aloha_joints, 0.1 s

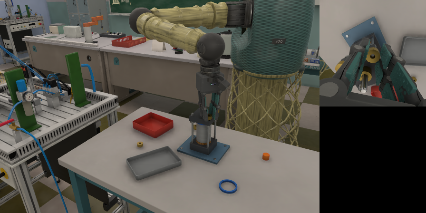R joints 95 55 82 102 -88 -86 -159, 754 -308 182, 0 0 -100, 42 -91 0, 22. Torso joints 678. Base. Camera 1600 -281 607, -88 -21 -43, -21 98 -5
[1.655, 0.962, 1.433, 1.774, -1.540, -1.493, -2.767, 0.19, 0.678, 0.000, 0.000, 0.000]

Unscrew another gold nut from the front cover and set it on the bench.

[1.670, 0.960, 1.424, 1.769, -1.522, -1.494, -2.905, 0.09, 0.672, 0.000, 0.000, 0.000]
